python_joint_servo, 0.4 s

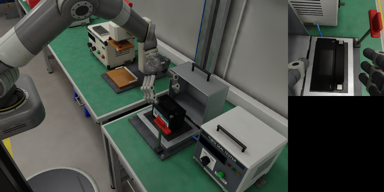R joints 33 47 44 96 133 -85 66, 640 -176 210, 1 -56 -83, -100 0 -1, 110, tips 0 -69 176, 30 64 178, 0 64 178, -30 64 179. Torso joints 776. Camera 152 -762 810, 42 65 -63, 84 -54 1
arm.servo_j([0.580, 0.827, 0.760, 1.682, 2.324, -1.492, 1.157])
arm.gripper.move(0.110)
arm.move_thumb(0.000, -0.069, 0.176)
arm.move_index(0.030, 0.064, 0.178)
arm.move_middle(0.000, 0.064, 0.178)
arm.move_ring(-0.030, 0.064, 0.179)
torso.move(0.776)

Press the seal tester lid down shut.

arm.servo_j([0.582, 0.811, 0.766, 1.684, 2.344, -1.504, 1.152])
arm.gripper.move(0.108)
arm.move_thumb(0.000, -0.067, 0.176)
arm.move_index(0.030, 0.065, 0.178)
arm.move_ring(-0.030, 0.064, 0.178)
